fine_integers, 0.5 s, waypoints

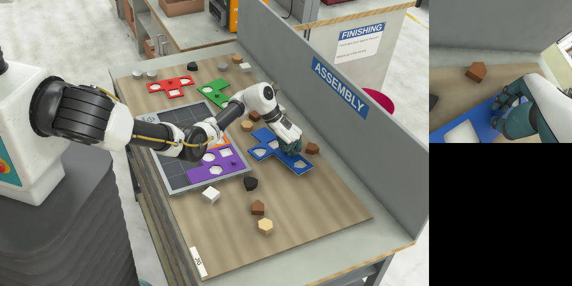R 512 -534 48, 0 0 -100, -11 -99 0, 7, tips 15 35 124, 24 57 125, 6 58 125, -10 41 57, -22 41 52. Base. Camera -525 -652 1021, 69 25 -68, 34 -94 0
51180,-53390,4804,31335,-1726,-53,741,1516,3498,12448,2375,5655,12524,630,5823,12520,-962,4097,5715,-2156,4070,5177,0,0,0

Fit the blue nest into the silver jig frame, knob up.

51197,-53370,10203,31343,-1729,-41,0,1619,5263,11753,2216,5001,12262,546,5078,12160,-1003,4289,5570,-2128,4083,5133,9,8,5
